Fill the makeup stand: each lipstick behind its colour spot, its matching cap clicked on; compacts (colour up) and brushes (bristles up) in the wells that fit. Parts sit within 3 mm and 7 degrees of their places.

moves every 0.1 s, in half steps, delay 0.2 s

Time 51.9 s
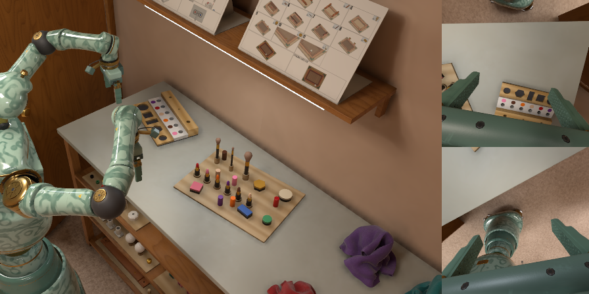C541 R441782542501600500549500413110e436746472 L410772635500600500451500587110e344733660

hold
B501499500
B502497499
R500500500 B505495498
L500500497 B507492497
B510489496
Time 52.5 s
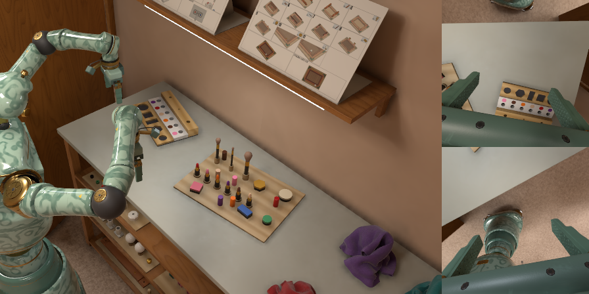C541 R442782541501600500549500413110e437746471 L411772634500600500451500587110e346733659

B512486495
B514483494
B516481493
L500498500 B518478493
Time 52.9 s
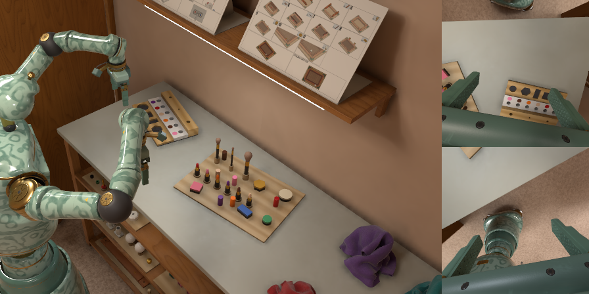C541 R449782537501600500548500412110e443746467 L419773630500600500452500588110e354733656

B520476492
B521475491
R499498498 B523473490
B524471490
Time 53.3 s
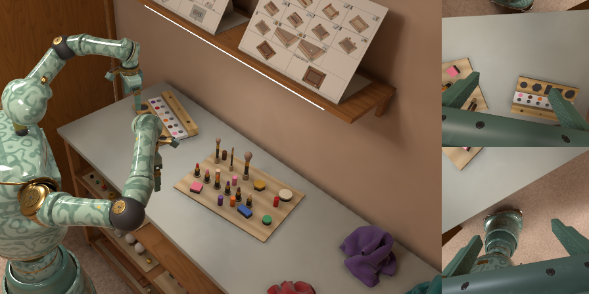C541 R461782529501600500546500411110e453746459 L433772624500600500454500589110e369733651

B525470490
B526469489
B527468488
B527468489
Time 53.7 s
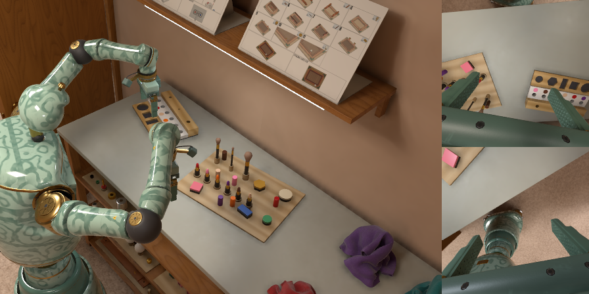C541 R475782519501600500543500410110e466746450 L451772614500600500457500590110e387733644

B527468489
B527468489
B527468488
B526469489
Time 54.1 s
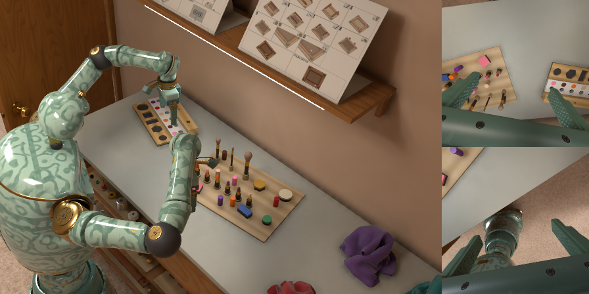C541 R491782508501600500540500408110e479746439 L469772604500600500460500592110e407733635

B525470489
B524471490
B523472490
B522474491
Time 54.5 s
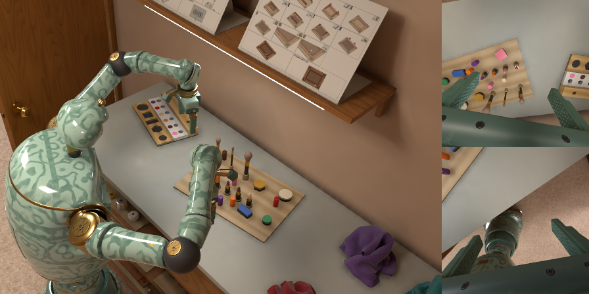C541 R505782496501600500537500407110e491746428 L487772593500600500463500593110e425733626

B521476492
B519478492
B517481493
B515483494
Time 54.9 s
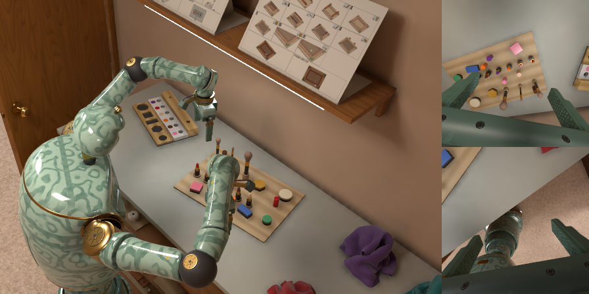C541 R517782487501600500535500406110e501746419 L501773584500600500465500594110e440733619

B513485495
B510487496
B508490496
B505494497
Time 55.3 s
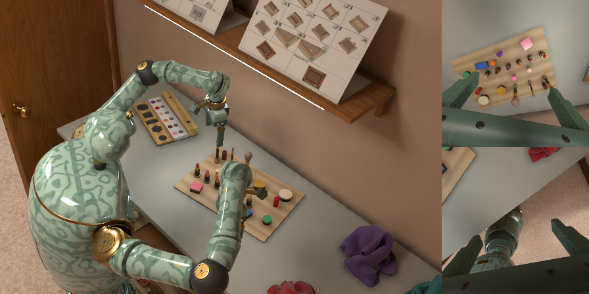C541 R524782481501600500533500406110e507746413 L510773578500600500467500594110e449733614

B503497499
hold
hold
hold
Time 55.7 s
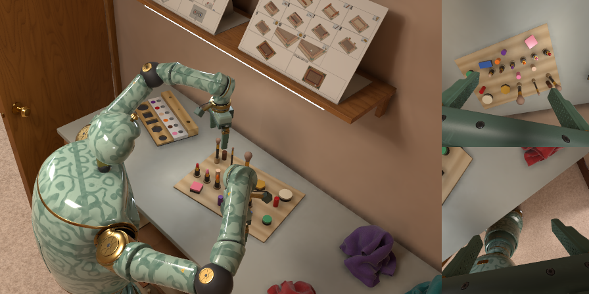C541 R526782480501600500533500406110e508746411 L512772577500600500467500594110e452733613

hold
R500502500 L500504500
R500516500e502510499 L501516502e499504498
R501532502e504526499 L501532502e497514500
R503548500e509542499 L503548500e501528502
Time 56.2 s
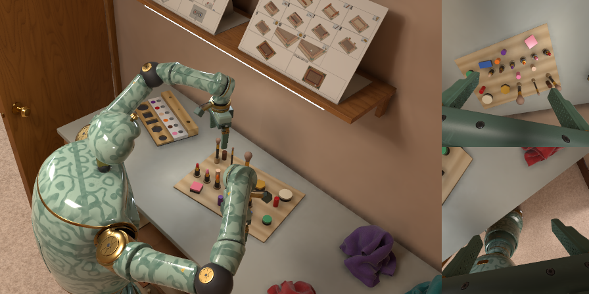C541 R526782480501600500533500406110e508747411 L512773577500600500467500594110e452734613

R503556500498500501500e510550497 L503556500e503538508
R500558500e512552496 L500558500498500501500e504540509
R497552500e512552496 L497552500e504538509
R497546500e512550496 L497546500500500500500e504538509
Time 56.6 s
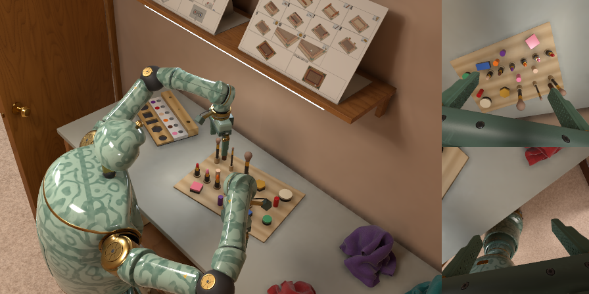C541 R527793480500600499533499405110e511756411 L513784577499600500467500594110e452741614

R497540500e512546496 L497540500e504536509
R497534500e509542496 L496534501e504538509
R496522498502500499500e508536497 L494520499e506536508
R496508498 L494506499e503522505
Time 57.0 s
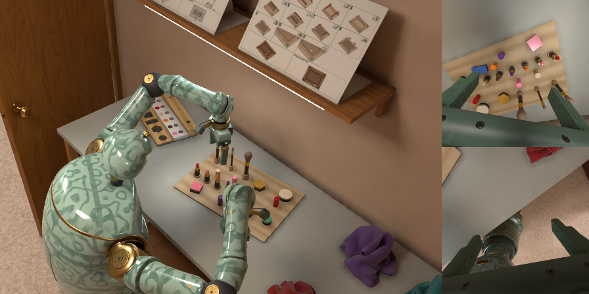C541 R526803480500600499533499406110e513766411 L512794577499600500467500594110e453749616

hold
L496496498502500499500
hold
R500502500 L500502500500500500500
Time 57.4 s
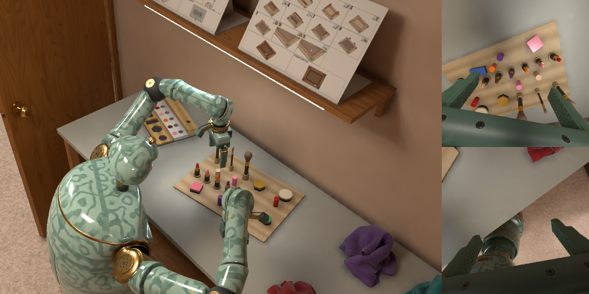C541 R526804479501600500533500406110e514768410 L511795577500600500467500594110e453751617

hold
L500500500500504500500
L500500500500510500500
L503500500502518499500
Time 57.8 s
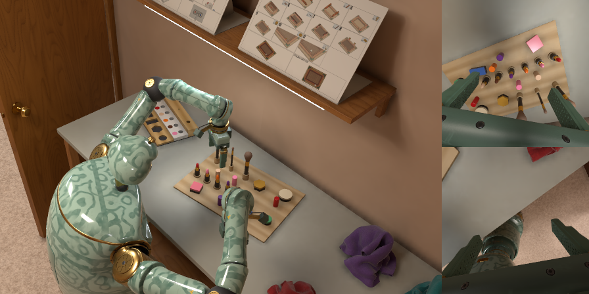C541 R526805479501600500533500406110e514769410 L512795577500600500467500595110e453751617

L503500500500528497500e501502502
L504500499502538496500
L504500499502546496500e502506503
L504502499504556495500
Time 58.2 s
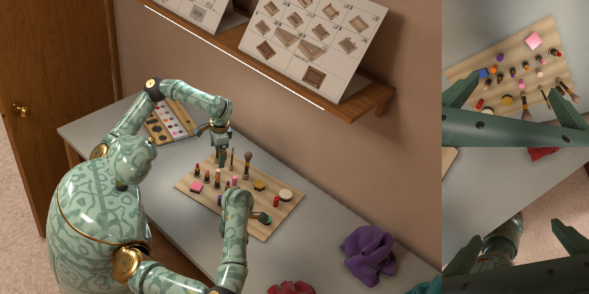C541 R526805479501600500533500406110e514768410 L512795577501600500483500599110e454752617

L507502500504564495500e504506502
L507502500507570495500
L509500499508576494500e507510503
L510500500508580494500e505510504
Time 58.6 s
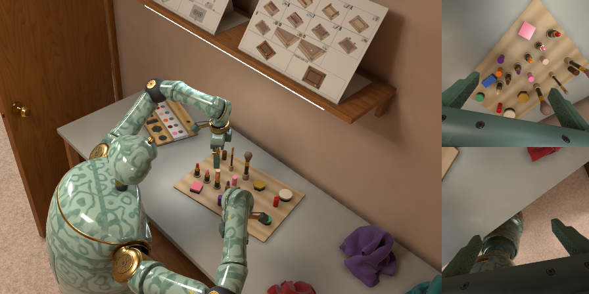C541 R526805480501600500533500406110e514768410 L514796577505600502524497597110e455754618

L511500502509586496500e505510504
L510500500511588495500e508514504
L512498499514592495500e508516504
L513498501515592494500e506516505
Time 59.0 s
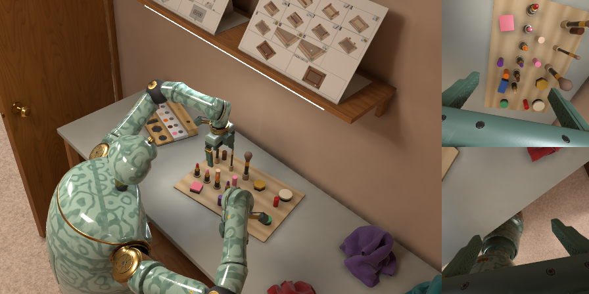C541 R526805479501600500533500406110e514768410 L516796577511599504579489560110e456757619

L513498501517592493500e506514505
L511496502518592494500e505514507
L511494502519588496500e505512504
L513496501519586496500e505514504
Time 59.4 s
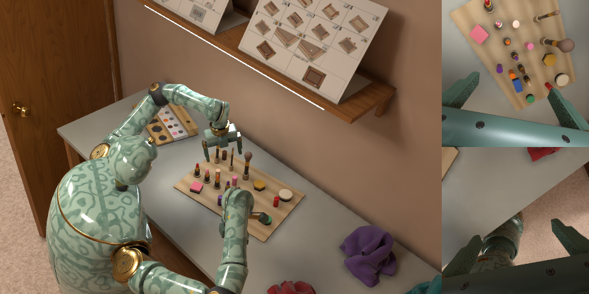C541 R526805480501600500533500406110e514768410 L519796577518598506598482505110e457760620

L513496501519582496500e505514504
L511496502521576495500e503512505
L508494501521572495500e502512506
L507494500519566496500
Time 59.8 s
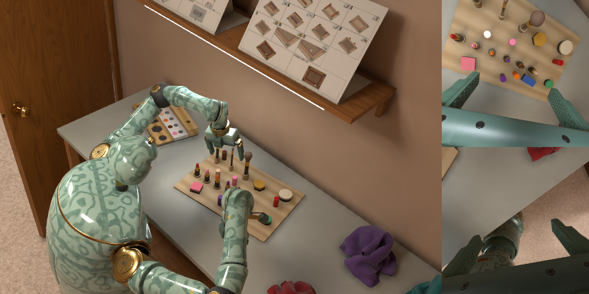C541 R526805479501600500533500406110e514769410 L522795578524597507582484445110e458763621

L508496501518558497500e502514506
L508496504518552497500
L504496502515544497500e500504503
L503496500510534497500
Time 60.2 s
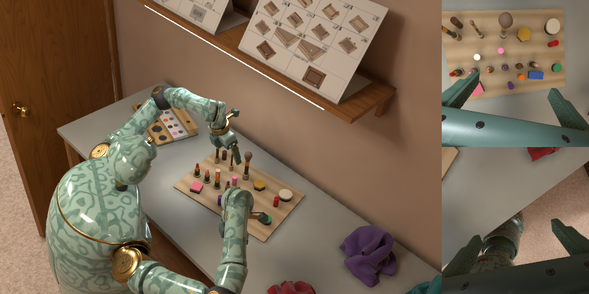C541 R526805480501600500533500406110e514769410 L524794578530595508549492413110e459765622

L503496500509526499500
L503498500507518500500
L502500499504510499500
hold
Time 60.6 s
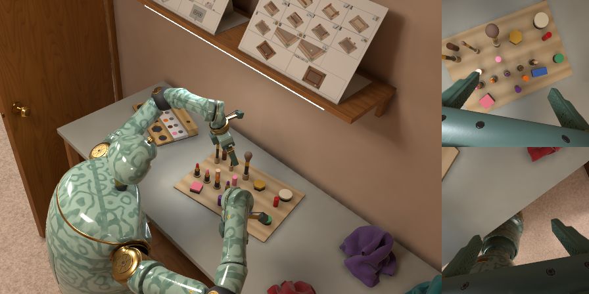C541 R526805479501600500533500406110e514768410 L525793579533594508526499404110e459766622

hold
L498498501
hold
hold
hold
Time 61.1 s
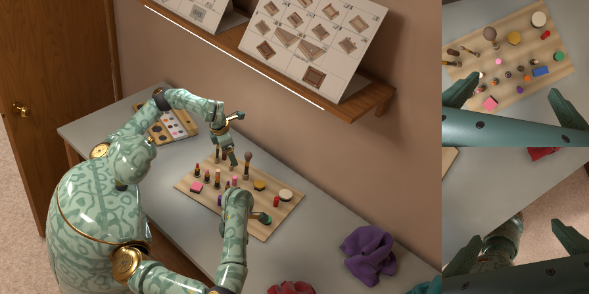C541 R526805479501600500533500406110e514768410 L525793579533594508524500403110e459767622

L497498500
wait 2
L497502512500498497500
L494506529500492497486
L489514557501484494500
L484522580501480492462
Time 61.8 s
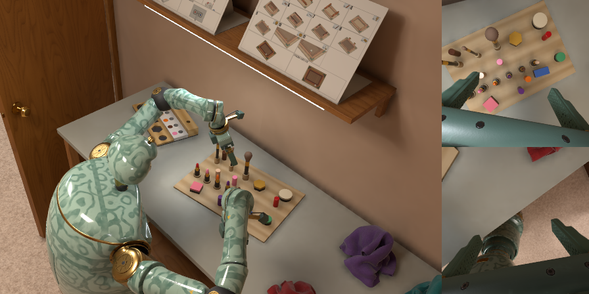C541 R526805479501600500533500406110e514768410 L524794581534594509526500404096e458767624

L479528598505476489500
L478528607505472489475
L478528607505472489500
L478528604506474491500
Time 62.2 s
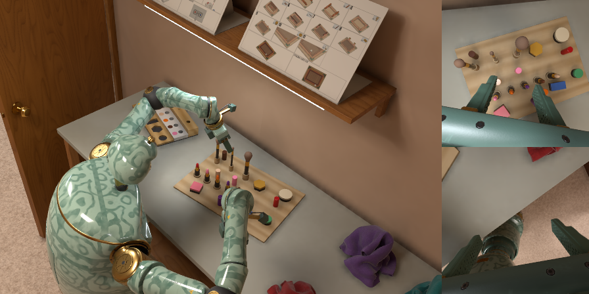C541 R526805480501600500533500406110e514768410 L520799600538591518542500409042e447774633

L482524592506478491500
L484520578505480494500
L488512553504486495500
L492506530503492498500
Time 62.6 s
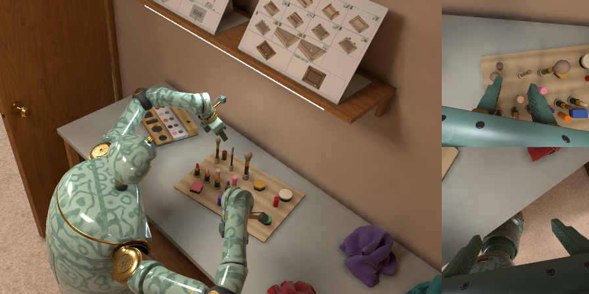C541 R526805480501600500533500406110e514768410 L516805621540587528558500419042e436781639

L495502513502496499500
hold
L500500500
hold
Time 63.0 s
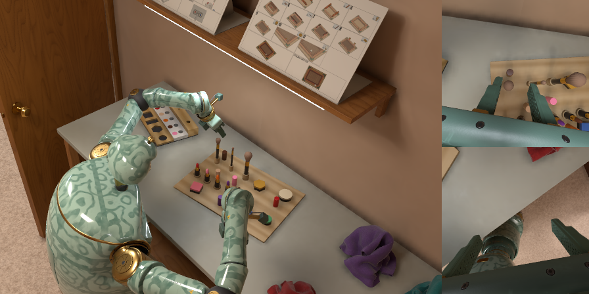C541 R526805479501600500533500406110e514768410 L515806624540587530560500420042e433782640

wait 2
L492518503
L486540508503500500500
L489566508e481526508
L495580503500500500488e481530508
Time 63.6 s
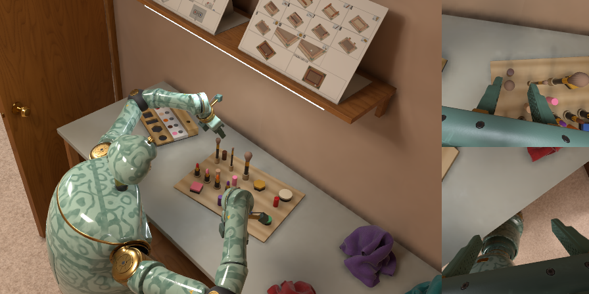C541 R526805479501600500533500406110e514768410 L514810625540587531560501420042e432784641

L499576498
L499558498
L499548498
L498540501
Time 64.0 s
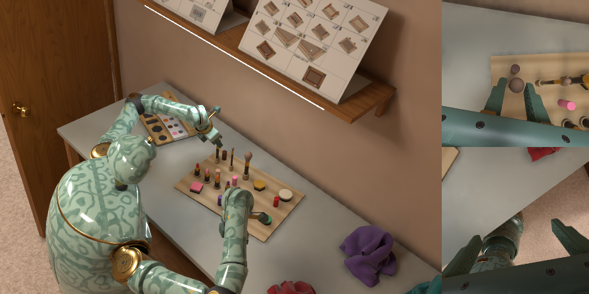C541 R526805480501600500533500406110e514768410 L513825625540587531560501420030e429790642

L497526500
L499514498
hold
hold
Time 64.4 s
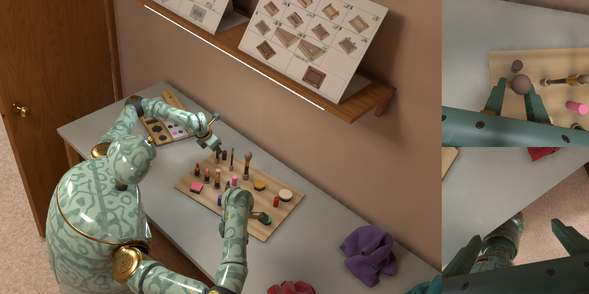C541 R526805480501600500533500406110e514768410 L513831625540587531560501420030e429792643

hold
L498498501500500500471
hold
hold
L499498498
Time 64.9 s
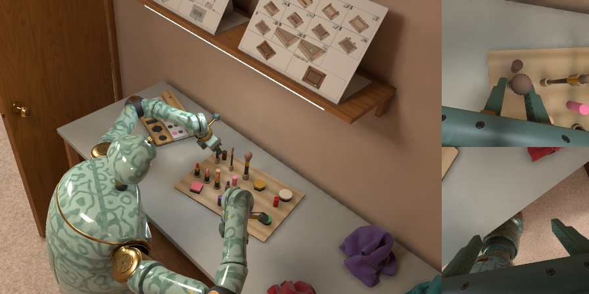C541 R526805479501600500533500406110e514768410 L513832625540587531560501420012e429793643

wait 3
L500486500
L500470500
L497442500
L496424501
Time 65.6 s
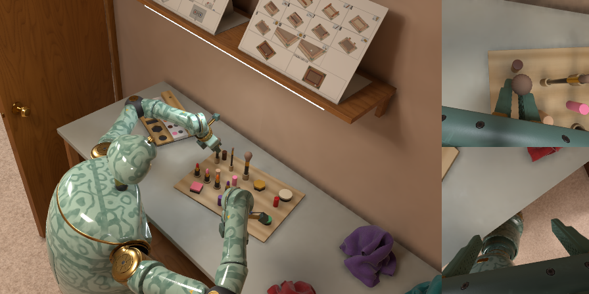C541 R526805480501600500533500406110e514768410 L513830625540587531560501420011e429792642

L493426510501498502500
L486438525501494502500
L474462550502490499500
L460482575502484499500
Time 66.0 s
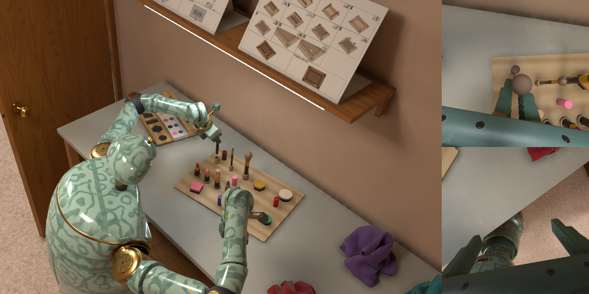C541 R526805479501600500533500406110e514768410 L512816627539587531561501421011e429786642

L450496592500480500500
L448500599500480500500
L448502599500480500500
L445502598500480500500
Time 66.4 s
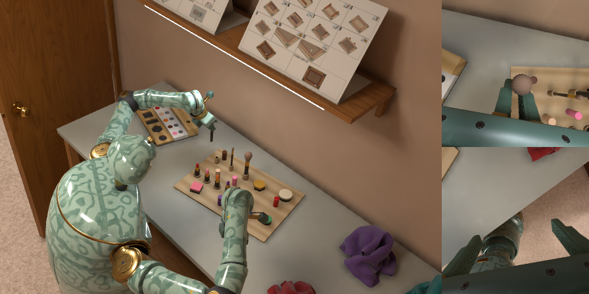C541 R526805480501600500533500406110e514768410 L504812642535587535570501428011e418788644

L446502600500480500500
L448502599502480499500
L446502600503482500500
L446502597501484502500
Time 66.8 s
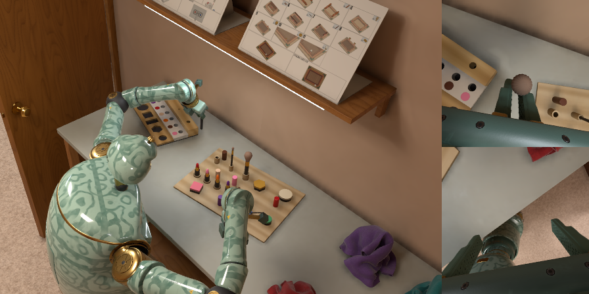C541 R526805479501600500533500406110e513768410 L492813663530587540579501438011e407790644

L446502597500484500500
L446500597502486499500
L446500597502486499500
L446500600500486500500
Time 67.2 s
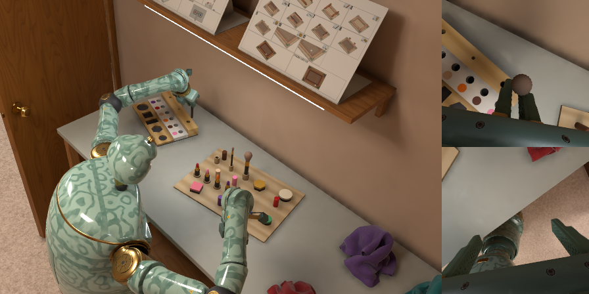C541 R526805480501600500533500406110e514768410 L481814683525587543586501448011e402791643

L448502599501488502500
L449502598503490500500
L448500596503490500500
L450500592502490499500
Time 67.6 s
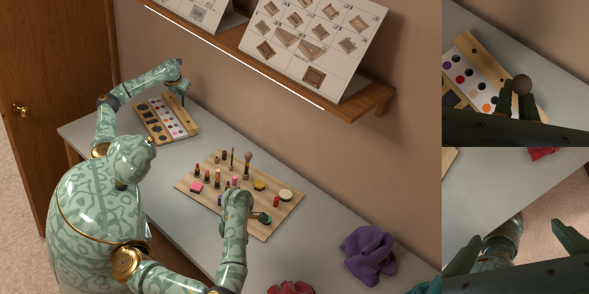C541 R526805480501600500533500406110e514768410 L469815704520587545590501456011e401792643

L458502582503492500500e527490503
L466504569503494500500e528486505
L476502546
L485502528
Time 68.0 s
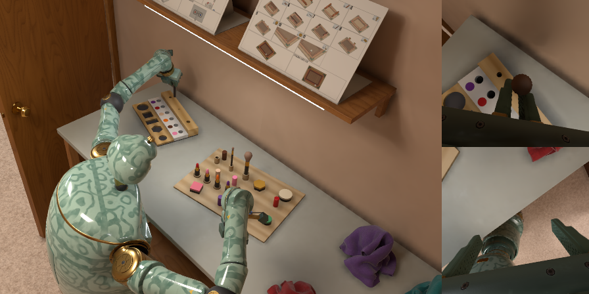C541 R526805480501600500533500406110e513768410 L459815722518587546592501462011e407790644

L497500512
hold
hold
hold
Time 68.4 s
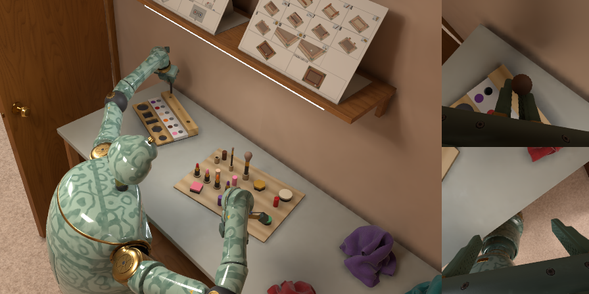C541 R526805480501600500533500406110e514768410 L456816727517587546593502463011e409789644

hold
hold
L498502497500498500500
L494504495500498503500
L491506494
